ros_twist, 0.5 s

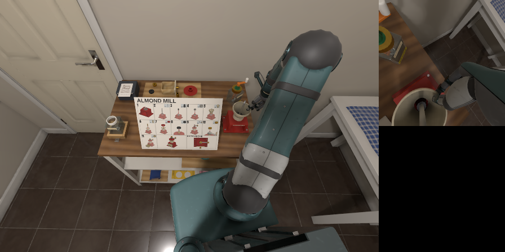R 469 -268 998, 1 60 -80, 0 -80 -60, 0, tips 18 40 124, 20 53 126, 6 45 63. Base. Head -12 58. Camera 8 159 1703, 51 -10 -85, -20 -98 0

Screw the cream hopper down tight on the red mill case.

twist: {linear: {x: -0.058, y: 0.038, z: -0.001}, angular: {x: 0.01, y: 0.00, z: -1.36}}
gripper: {position: 0.000}
thumb: {thumb_x: 0.000, thumb_y: 0.000, thumb_z: 0.000}
index: {index_x: 0.000, index_y: 0.000, index_z: 0.000}
middle: {middle_x: 0.000, middle_y: 0.000, middle_z: 0.000}
cmd_vel: {linear: {x: 0.000, y: 0.000}, angular: {z: 0.000}}
head: {pan: 0.00, tilt: 0.00}
